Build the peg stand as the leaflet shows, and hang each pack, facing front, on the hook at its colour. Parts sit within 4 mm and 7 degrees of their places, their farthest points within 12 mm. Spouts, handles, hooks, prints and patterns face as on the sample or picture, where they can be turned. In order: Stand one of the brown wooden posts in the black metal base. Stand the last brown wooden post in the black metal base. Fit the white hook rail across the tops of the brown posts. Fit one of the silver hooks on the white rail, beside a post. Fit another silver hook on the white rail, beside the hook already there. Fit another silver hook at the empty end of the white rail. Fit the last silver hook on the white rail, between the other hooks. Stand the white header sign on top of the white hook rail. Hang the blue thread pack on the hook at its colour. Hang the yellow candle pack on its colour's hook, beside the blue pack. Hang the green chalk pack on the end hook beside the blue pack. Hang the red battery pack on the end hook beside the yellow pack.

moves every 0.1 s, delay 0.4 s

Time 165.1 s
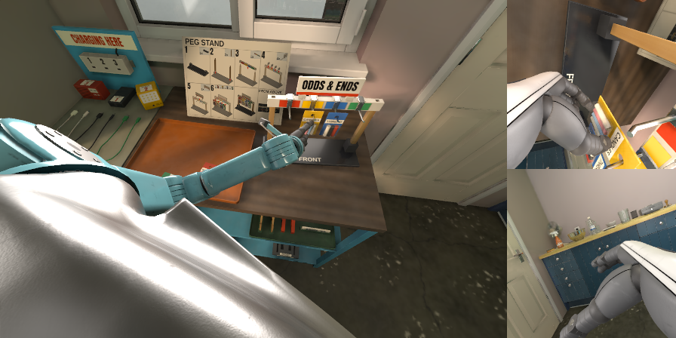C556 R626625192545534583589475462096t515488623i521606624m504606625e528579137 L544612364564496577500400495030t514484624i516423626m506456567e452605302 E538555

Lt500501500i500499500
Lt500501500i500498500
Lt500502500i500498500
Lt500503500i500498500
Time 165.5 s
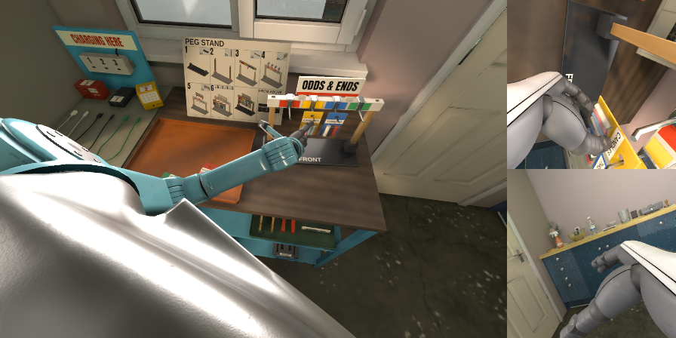C556 R626625192545534583589475462096t515488623i521606624m504606625e528579137 L544613365564494577499400493030t514484624i516423626m506456567e451605301 E538555

Lt500504500i500496500m500500501
Lm500500504
Lt501502500m500500506
hold
Lm500500503
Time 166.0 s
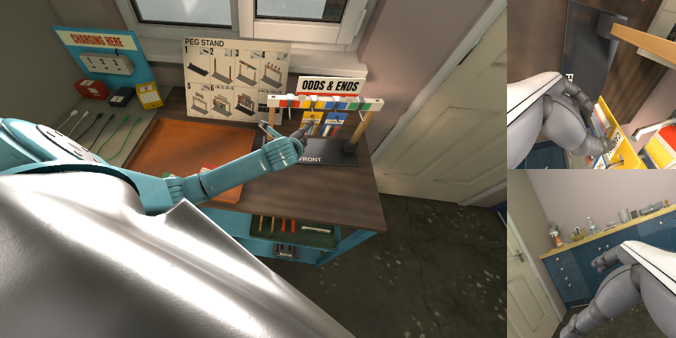C556 R626625192545534583589475462096t515488623i521606624m504606625e528579137 L544613364564494577499400493034t514487624i515420626m506456567e451605301 E538555

Lm500500502
hold
hold
L498500496
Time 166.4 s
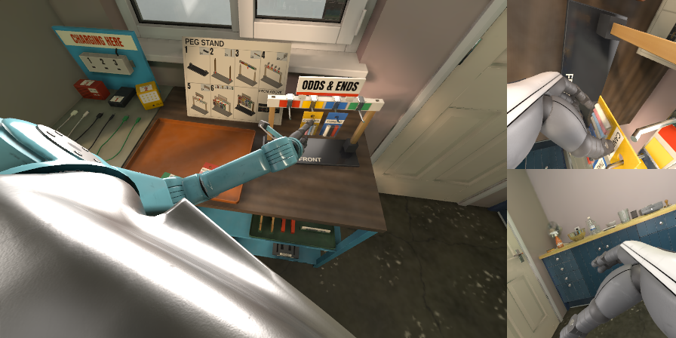C556 R626625192545534583589475462096t515488623i521606624m504606625e528579137 L544613364564494577499400493038t515490624i515417626m506456572e451605301 E538555

L494500491499499499500
L487500487496497498500e491505487
L480499485492495496500e487505484
L472501486488494494500e482504485
